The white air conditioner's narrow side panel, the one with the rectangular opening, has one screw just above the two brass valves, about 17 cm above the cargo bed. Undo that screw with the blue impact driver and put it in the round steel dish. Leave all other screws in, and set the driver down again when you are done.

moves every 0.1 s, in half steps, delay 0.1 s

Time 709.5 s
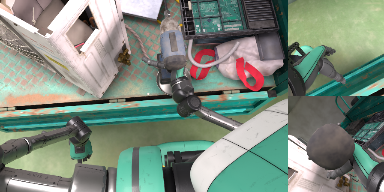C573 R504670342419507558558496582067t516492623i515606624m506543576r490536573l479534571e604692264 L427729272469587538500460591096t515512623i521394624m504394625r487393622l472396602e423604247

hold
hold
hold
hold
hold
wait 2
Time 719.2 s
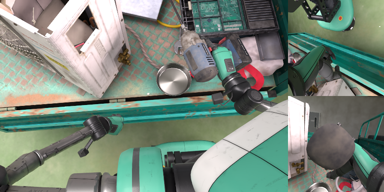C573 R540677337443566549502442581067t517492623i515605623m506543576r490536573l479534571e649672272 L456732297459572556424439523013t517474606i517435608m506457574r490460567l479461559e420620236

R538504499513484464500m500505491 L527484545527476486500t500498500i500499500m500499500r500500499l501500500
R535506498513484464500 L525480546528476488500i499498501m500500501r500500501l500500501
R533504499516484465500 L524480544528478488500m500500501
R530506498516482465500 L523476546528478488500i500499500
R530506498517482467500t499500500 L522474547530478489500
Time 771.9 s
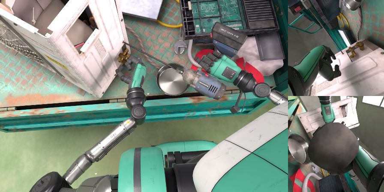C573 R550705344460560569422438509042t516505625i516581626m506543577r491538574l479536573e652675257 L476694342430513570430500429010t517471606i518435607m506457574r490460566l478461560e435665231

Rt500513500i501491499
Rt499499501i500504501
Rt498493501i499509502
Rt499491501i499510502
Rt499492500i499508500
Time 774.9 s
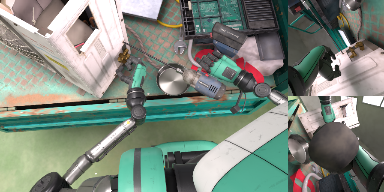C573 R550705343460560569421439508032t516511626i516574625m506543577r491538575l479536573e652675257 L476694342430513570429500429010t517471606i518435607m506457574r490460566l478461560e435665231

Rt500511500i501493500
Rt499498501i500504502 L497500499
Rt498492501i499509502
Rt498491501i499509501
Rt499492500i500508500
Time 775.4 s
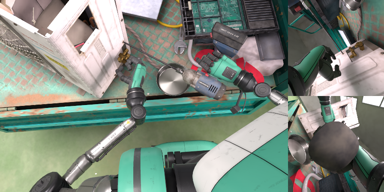C573 R550705343460560569422438508036t516509626i516579626m506543577r491538575l479536573e652675256 L476694342430513570429500429010t517471606i518435607m506457574r490460566l478461560e435665231

Rt499498500i500503500 L497500499
Rt500512500i501490499
Rt500526499i501478497
Rt501527499i502477497
Ri501484498
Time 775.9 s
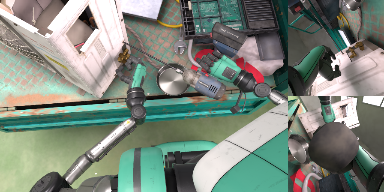C573 R550705344460560569421439508034t516510625i516576625m506543577r491538575l479536573e653674257 L476694342430513570430500429010t517471606i518435607m506457574r490460566l478461560e435665231

Rt500509500i501495500
Rt499498501i500503501
Rt499492501i500509502
R498502505t498490500i499510501
Rt499491500i500509501
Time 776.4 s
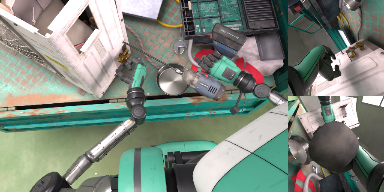C573 R550705343460560569422438509035t516510626i516578626m506543577r491538575l479536573e652676255 L476694342430513570430500429010t517471606i518435607m506457574r490460566l478461560e435665231

Rt499500500i500501500
Rt500514500i501488499
Rt501527499i502476497
hold
Rt500517499i501486498
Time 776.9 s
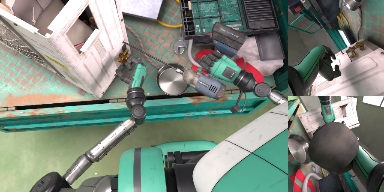C573 R550705344460560569422439508027t517516625i517572625m506543577r491538575l479536573e652675257 L476694342430513570430500429010t517471606i518435607m506457574r490460566l478461560e435665231

Rt499504500i500498500
R498498501500500500500t499496501i500505501
Ri500504501
hold
hold
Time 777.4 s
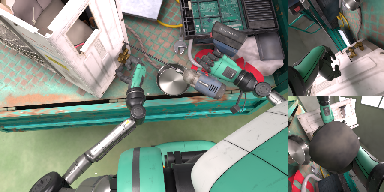C573 R550704344458559569422437507032t516512625i516575626m506542577r491538575l479536573e648679251 L475694342430514570430500429010t517471606i518435607m506457574r490460566l478461560e435665231

hold
Ri500498500
hold
hold
Rt500503500i500499500m500500498r500500497l501501495
Rt500501500i500499500m500500499r500500499l500500499
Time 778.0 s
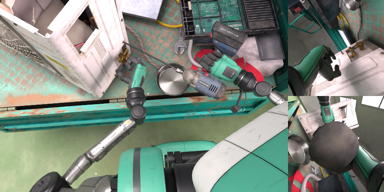C573 R550704344459559569422438507033t516511625i516576626m506542577r491538575l479536573e650678253 L475694342430513570429500429010t517471606i518435607m506457574r490460566l478461560e435665231

Rt500499500i500501500m500500499r500500499l500500499
Rt500499500i500502500m500500499l500500499
Rt499499500i500503500r500500499
Rt499499500i500503500l500500499
Rt499493500i500512500m500500498r500502494l500501491
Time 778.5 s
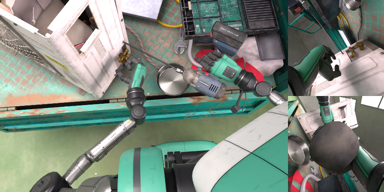C573 R550703344458559569423437507039t517506625i516578626m506542578r491537577l479536575e649679252 L476694342430513570429500429010t517471606i518435607m506457574r490460566l478461560e435665231

Rt498486499i499517500m500501496r499504490l500502488
Rt498481497i499518500m500501495r499504489l500504485
Rt499484495i500514499m500501495l500505485
Rt499490496i500510498m500501495l500505483
R498504496r499503490l499506481
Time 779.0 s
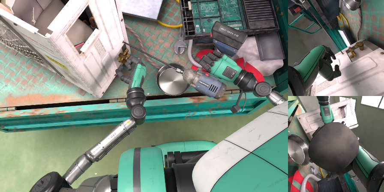C573 R550704344459559569422437507072t515485622i515600625m506543577r490538575l479537573e649678252 L475694342430513570429500429010t517471606i518435607m506457574r490460566l478461560e435665231

Rt500500499r500504489l499507482
Rt500504501m500501495r500504488l500506481
Rt498506502m500501494r499507485
Rt498508503l500506480
Rt494509503m500501494r499507485l500506481
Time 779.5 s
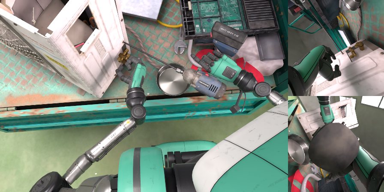C573 R550704344459559570422437508079t518480619i515606624m506543577r490538574l479537573e649678253 L476694342430513570429500429010t517471606i518435607m506457574r490460566l478461560e435665231

Rt499508503m500501493l500506479
Rt495509502l500506480
Rt502507502m501501493l500505479
Rt498507502m501501492r499506485l500506479
Rt501505501r499506484l500505478
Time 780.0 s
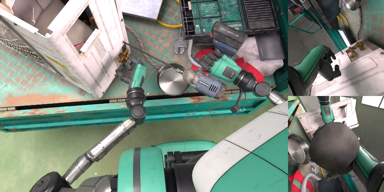C573 R550704344459559569422438507072t517488622i515606624m506544576r490539574l479536572e650678253 L475694342430513570429500429010t517471606i518435607m506457574r490460566l478461560e435665231

Rt496505501
Rt500504501m500502492
Rt499503501r500506484
Rt499503501r500506483l500506478
Rt496505503i500496502m500500496r500503489l500504484
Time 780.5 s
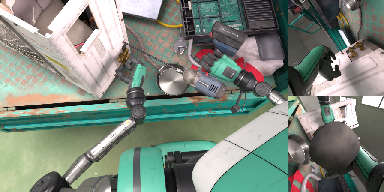C573 R550704344459559569422438507071t520489622i515606624m506544576r490538574l479535572e649678253 L475694342430513570429500429010t517471606i518435607m506457574r490460566l478461560e435665231

Rt495504502m500500498r500502491l500504487
Ri500496501r500502492
Rt499504501l500503487
Rt501514503i500490502m500500497
Rt501527504i500478503m500499496
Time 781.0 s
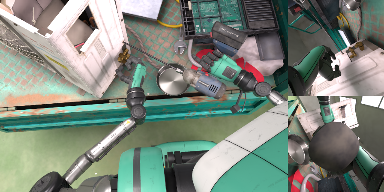C573 R550704344459559570422437507065t514491624i515599626m506543577r491538575l479536573e649678253 L476694342430513570429500429010t517471606i518435607m506457574r490460566l478461560e435665231

Rt502536503i501469502
Rt502531501
Ri502479500
hold
Ri501484499
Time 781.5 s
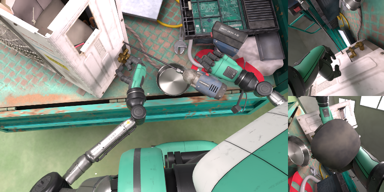C573 R550703343457558569423436506033t515514627i515581629m506543577r491538575l479536573e648680250 L476694342430513570429500429010t517471606i518435607m506457574r490460566l478461560e435665231

hold
hold
hold
hold
L494502501
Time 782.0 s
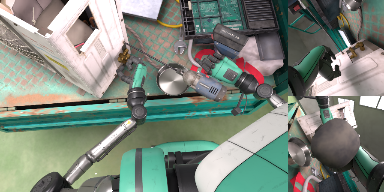C573 R550704341456558568424435507032t516515626i514581629m506543577r491537574l479536573e647681248 L476694342430513570429500429010t517471606i518435607m506457574r490460566l478461560e435665231

L491502500
R491502505500500496500
L493502504
R489492510 L496502502
R482496496 L498502501
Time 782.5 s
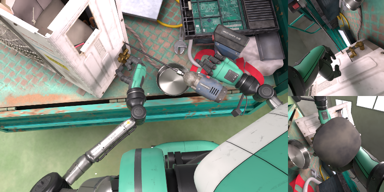C573 R550703340453556568427432505028t516517627i515578629m506542577r491536575l479535573e643683244 L476693342430513570429500429010t517471606i518435607m506457574r490460566l478461560e435665231

L497502499
R493504499496502493500
hold
hold
R499496498500500500500
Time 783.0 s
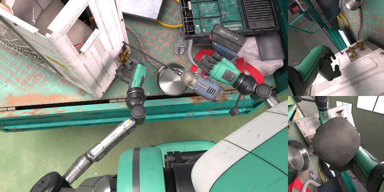C573 R548702341453555569426433503028t516517627i515579629m506542577r491537575l479535573e642684244 L476694342430513570429500429010t517471606i518435607m506457574r490460566l478461560e435666231

hold
hold
hold
hold
hold
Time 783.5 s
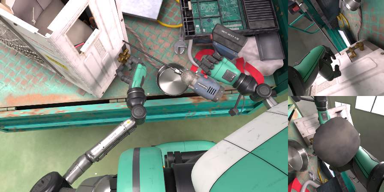C573 R548702341452553570427431502028t516517627i515579629m506542577r491537575l479535573e639686242 L476694342430514570429500429010t517471606i518435607m506457574r490460566l478461560e435666231

Rt500508500i501490500m500499497r500502493l500503491
Rt500502500i500497500m500500499r500500498l500501497
Rt500499500i500501500m500500499r500500499l500500499
Rt500499500i500501500m500500499r500500499l500500499
Rt499500500i500501500
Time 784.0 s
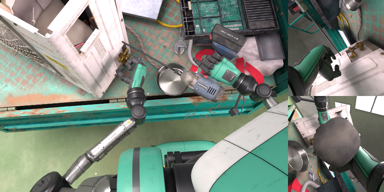C573 R548702341452553570427431502033t516514626i515581629m506542578r491536577l479535575e639686242 L476694342430514570429500429010t517471606i518435607m506457574r490460566l478461560e435666231

Rt499500500i500501500r500500499l500500499
Rt499501499i499497498m500501497r500501496l500501494
Rt499500498i500497496m500501496r499502492l500503487
Rt499496497i500502495m500502495r499505488l500504486 L497498499
Rt498489498i500506497m500502494r499504489l499507483
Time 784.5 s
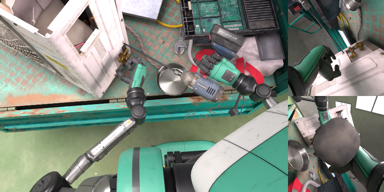C573 R548702341453554570427432503034t516512625i515580627m506542579r491536577l479535575e640685242 L476694342430514570429500429010t517471606i518435607m506457574r490460566l478461560e435666231

Rt499483498i500509500m500502494r499504489l499508481
Rt499481499i500511501m500501494r499504489l499507483
Rt500480497i500514501r500503488l501505482
Rt500484496i500514499m500500494r500503487
Rt500490496i500510499m500500493r500504486l500505480
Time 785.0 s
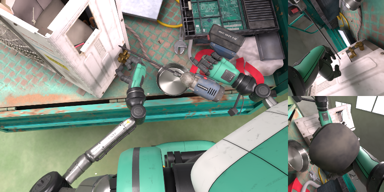C573 R547702341453554570427432503072t515484622i515599625m506544577r490539575l479538573e640685243 L475694342430514570430500429010t517471606i518435607m506457574r490460566l478461560e435666231

Rl501504481
Rt500500499m500500493r499503485l500504479
Rt502504502m500500492l500505480
Rt502508503l501503481
Rt502510504l501503480
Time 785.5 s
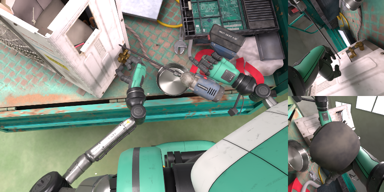C573 R547702341453554570427432503081t516478619i515604624m506544576r490539574l479537573e640685243 L475694342430514570429500429010t517471606i518435607m506457574r490460566l478461560e435666231

Rt500510504m500501492r500503484l501503479
Rt499510504m500501491r500503485
Rt499510504r500503484l501503478
Rt499509503
Rt499509503r499503484
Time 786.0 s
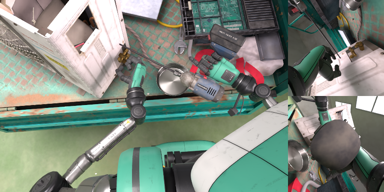C573 R547702341453554570427432503073t515486622i515604624m506544576r491538574l480536572e640685243 L475694342430514570429500429010t517471606i518435607m506457574r490460566l478461560e435666231

Rm500501491r499503483
Rt500507502m500501490l500504478
Rr499503483
Rl500503477
Rt502503501r499503482
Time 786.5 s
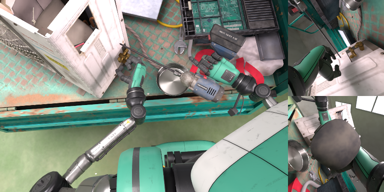C573 R547702341453554570427432503068t513491624i515604624m506544576r490537574l480535572e640685243 L475694342430514570429500429010t517471606i518435607m506457574r490460566l478461560e435666231

Rt501501500
Rt501499500m501501490
Rm501502489r500503482
Rt500498500l500504477
Rm500502489
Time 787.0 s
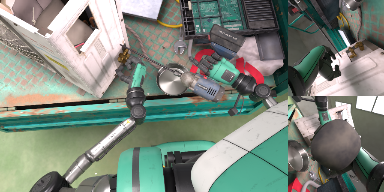C573 R547702341453554570427432503069t516490624i515604624m507544576r490537574l479534572e640685243 L475694342430514570429500429010t517471606i518435607m506457574r490460566l478461560e435666231

Rt499500500
Rt499501500r499503481
hold
Rm500503489
hold
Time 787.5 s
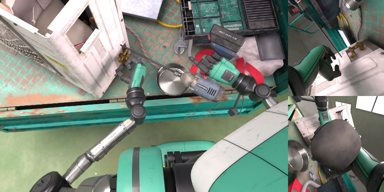C573 R547702341453554570427432503071t516488623i515604624m506543576r490536573l479534572e640685243 L475694342430514570429500429010t517471606i518435607m506457574r490460566l478461560e435666231

hold
hold
Rt499500500
hold
hold
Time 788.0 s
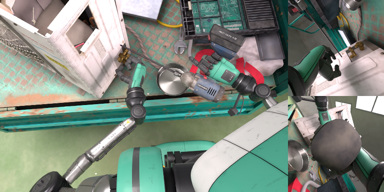C573 R547702341453554570427432503071t515488623i515604624m506543576r490536573l479534572e640685243 L475694342430514570429500429010t517471606i518435607m506457574r490460566l478461560e435666231

hold
Rt499501500
Rt499502500
hold
Rt499502500
Rt500502500
Rt500502501m499503489r500504481
Rt501503501
hold
Rl499504478
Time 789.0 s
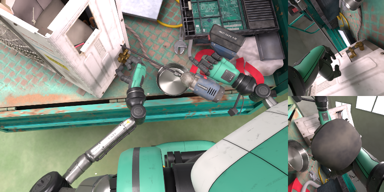C573 R547702341453554570427432503068t515491623i515604624m506543576r491536573l480534572e640686243 L475694342430514570429500429010t517471606i518435607m506457574r490460566l478461560e435666231

Rt500501500
Rm500503489
hold
Rt499500500
hold
Rm500503489r499503481
hold
hold
Rm501503489
hold
hold
Rm500503489l500504478
hold
hold
hold
hold
Rr499504482
hold
Rm499503489
Rl499504478
hold
Rt499501500
hold
hold
hold
Rm500503489
hold
Rr500504482
Rm501504489
Rl500504478
hold
hold
Rr499504482
hold
Rm499503489
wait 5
Rt501500500
Rt501500500m500504489l499504478
hold
Rt499500500
hold
hold
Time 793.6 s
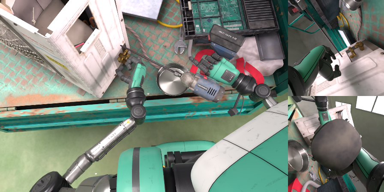C573 R547702341453554570427432503066t516492623i515604624m507543576r491536573l479534572e640686243 L475694342430514570429500429010t517471606i518435607m506457574r490460566l478461560e435666231

hold
hold
Rl500504478
hold
hold
Rt499500500
hold
hold
hold
Rl499504478
hold
hold
hold
hold
hold
Rm501504490
hold
hold
Rl500504478
hold
hold
Rm499504490
hold
Rr499504483
Rl499504478
hold
hold
hold
Rm500503489
hold
hold
hold
hold
hold
hold
hold
hold
Rl500504478
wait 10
Rl499504478
hold
hold
hold
hold
hold
hold
Rl500504478
hold
hold
hold
hold
hold
hold
hold
Rl499504478
hold
hold
Rr500504483
Rt500500499
Rm501504489
Rt500501500
Rl500504478
hold
Rr499504483
hold
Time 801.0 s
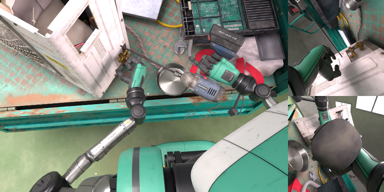C573 R547702341453554570427432503066t516493623i515604624m507543575r491536573l480534572e640686243 L475694342430514570429500429010t517471606i518435607m506457574r490460566l478461560e435666231

Rm499504490
Rt499500500
Rl499504478
hold
hold
hold
hold
hold
Rm500503489r499504483
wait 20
R507496492497500495500 Li500499500
R512498487495500494500
R517498485495500494500
R517496485 Lt500501500
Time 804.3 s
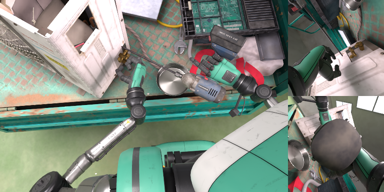C573 R548703340454555569426433504066t516493623i515604624m506543576r491536573l479534572e642684243 L475694342430514570429500429011t517471606i518434607m506457574r490460566l478461560e435666231

R518494487
R519492488
R518474495498502496500
R517454503496506496500l500504477 L501500497499500498500
R517436507489510501500 L509502500496500493500
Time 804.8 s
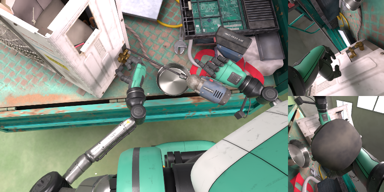C573 R552700338455556570425434505066t516493623i515604624m506543576r491536573l479534572e645682240 L475694342430514570429500429011t517472606i518434607m506457574r490460566l478461560e435666231

R525436505484514508500e610366610 L520504504493498486500
R540442509477518512500e578380575 L529506508486496478500
R538448508471518514500e550410542 L536508509484496472500
R531448504472518516500e537426528 L538510508482496469500
R528450502475518517500 L538510508482496469500
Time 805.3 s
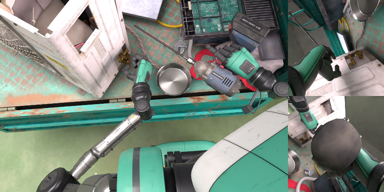C573 R559686341458563565436428528066t516493623i515604624m506543575r490536573l479534572e665659259 L482697344432533566432505427011t517472606i518434607m506457574r490460566l478461560e438670233

R525454501475518517500 L538510510482496469500
R522458500476518519500l499504478 L537510511482496469500
R521460496477518521500 L536512513482496469500
R520464495477518521500 L536514518482496469500
R518466495477518521500 L535516525482496469500
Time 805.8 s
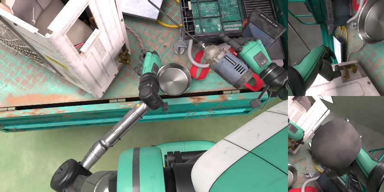C573 R564677342454567558458426553066t516493623i515604624m506543576r490536573l479534572e669649260 L493702347444561555436511424011t517472606i518434607m506457574r490460566l478461560e444676240

R516470496480518522500 L531522534482496469500
R513474495480518522500l500504478 L528528542481496467500
R513480495480518523500r500504483 L527532549481496467500
R511484495482516522500 L525532554482496469500
R511490495482516522500t501500500 L525534554482496469500
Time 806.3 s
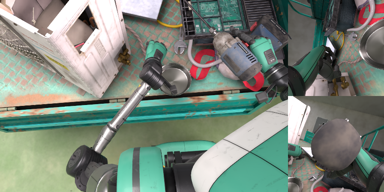C573 R567672342447565554487431571066t516493623i515604624m506543576r491536573l479534572e671647259 L502710358463584540443514419011t517472606i518434607m506457574r490460566l478461560e453680250

R508496494483518524500 L525534554482496469500
R508502494484518526500 L523536555484496468500
R505504493486518525500 L523538555484496468500
R506502495486518525500 L523540555485494470500
R504500496486516525500 L523542549486496473500
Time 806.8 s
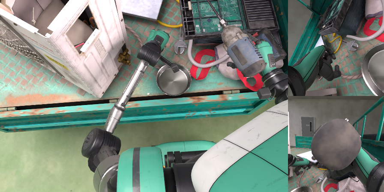C573 R568674341438557554516442580066t517493623i515604624m506543576r491536573l479534572e669652256 L510721373488596524450515415011t517472606i518434607m506457574r490460566l478461560e462681264

R503500496488516524500m501504490 L521542541488496477500
R500498496488518526500 L515538530491498482500
R500498496488518526500 L512532523493498486500
R499496498490516525500e477540485 L507526514495498491500
R497496499491516527500 L505518509497498495500
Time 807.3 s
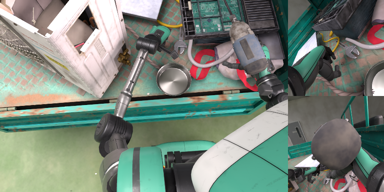C573 R568675342432544559543459580066t517493623i515604624m507544576r491536573l479534572e665661253 L516731382505599513455514412011t517472606i518434607m506457574r490460566l478461560e472679275

R497496499491518527500r499504483e465546480 L502508504
R496492500493518526500m500503489
R494492501494518528500
R495490503494516528500
R495490503496516527500m500503489 L499498498
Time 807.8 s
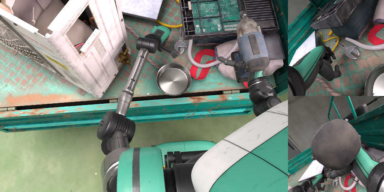C573 R567674343431526568565480573066t517493623i515604624m506544576r490536573l479534572e655674247 L516733383506599512455514412011t517472606i518434607m506457574r490460566l478461560e474678276

R493488504496518527500
R491490500496516522500r500504483
R490488498497512517500m500503489
R492490497497508513500
R495492498496506506500
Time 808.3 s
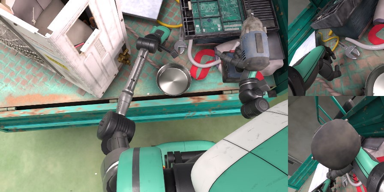C573 R565672345436509577577498564066t517493623i515604624m506544576r491536573l479534572e643683243 L516733383506599512455514412011t517472606i518434607m506457574r490460566l478461560e474678276

hold
R498492496496502497500
hold
Rt499500500
hold
